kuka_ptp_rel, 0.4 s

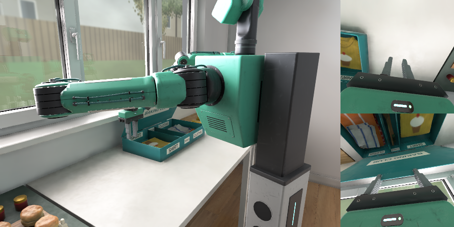R joints 103 35 -94 102 76 -70 52, 675 -97 350, 50 17 -85, -33 95 0, 90. L joints 82 65 -89 131 84 -88 84, 429 277 195, 0 0 -100, -31 95 0, 28. Torso joints 687. Base. Camera -470 733 543, 78 -58 -24, -60 -80 0

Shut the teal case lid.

R: PTP_REL {A1 -0.68, A2 4.31, A3 -1.96, A4 8.60, A5 -4.37, A6 1.53, A7 5.57}
R: GRIP(79.8)
L: PTP_REL {A1 0.03, A2 0.01, A3 0.02, A4 -0.02, A5 0.05, A6 -0.02, A7 -0.03}
